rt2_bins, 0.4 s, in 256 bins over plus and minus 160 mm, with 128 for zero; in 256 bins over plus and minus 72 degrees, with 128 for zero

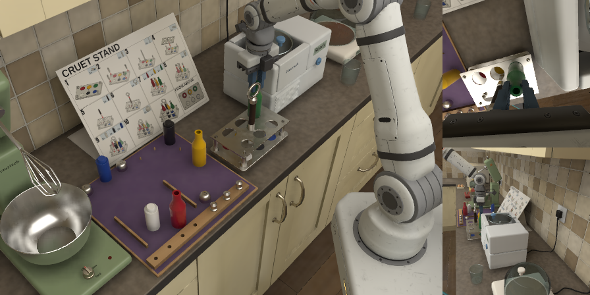R 353 -447 173, -1 0 -100, -78 -62 1, 20. Base. Camera 450 650 1011, 0 -71 -70, -100 -1 1

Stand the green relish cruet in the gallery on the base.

0 128 128 98 128 128 128 222 128 128 128
